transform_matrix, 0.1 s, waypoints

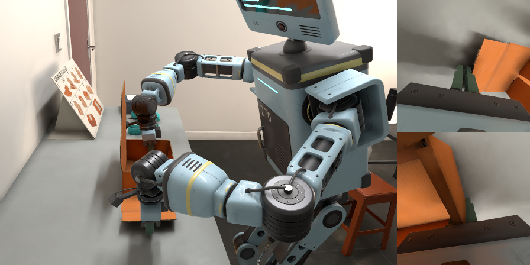R 486 -167 21, -16 0 -99, -1 -100 0, 9. L 510 244 22, -1 -21 -98, 0 -98 21, 7. Base. Camera 545 923 594, -19 -90 -39, -98 17 8
right matrix: 0.988 -0.009 -0.156 0.486 -0.010 -1.000 -0.002 -0.167 -0.156 0.003 -0.988 0.021; gripper: 0.009
left matrix: 1.000 0.002 -0.009 0.510 0.000 -0.978 -0.208 0.244 -0.009 0.208 -0.978 0.022; gripper: 0.007
base: 0.000 0.000 0.000

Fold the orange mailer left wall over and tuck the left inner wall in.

right matrix: 0.984 -0.006 -0.177 0.485 -0.006 -1.000 0.003 -0.166 -0.177 -0.002 -0.984 0.016
left matrix: 1.000 0.001 -0.008 0.509 -0.002 -0.936 -0.353 0.235 -0.008 0.353 -0.936 0.042; gripper: 0.034
